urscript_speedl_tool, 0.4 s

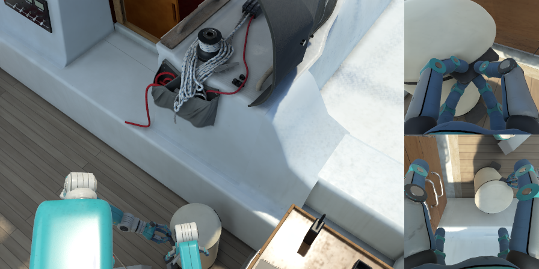R -23 1476 492, 0 100 0, -13 0 99, 126, tips 0 -73 123, 72 0 123, 0 72 123, -72 0 123. L -120 1895 724, 92 35 -19, 10 -66 -74, 11, tips 0 14 120, 15 0 120, 0 -10 119, -10 0 119. Camera 2248, 2 82 57, 100 -2 0

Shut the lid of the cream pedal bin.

speedl(in_tool([0.000, 0.000, 0.000, 0.00, 0.00, 0.00]), a=5) # right
rq_move(0) # right
set_thumb([0.000, 0.000, 0.000]) # right
set_index([0.000, 0.000, 0.000]) # right
set_middle([0.000, 0.000, 0.000]) # right
set_ring([0.000, 0.000, 0.000]) # right
speedl(in_tool([-0.004, -0.004, -0.013, 0.01, -0.06, 0.02]), a=5) # left
rq_move(236) # left
set_thumb([0.000, 0.012, 0.005]) # left
set_index([0.027, 0.000, 0.012]) # left
set_middle([0.000, -0.020, 0.010]) # left
set_ring([-0.023, 0.000, 0.011]) # left
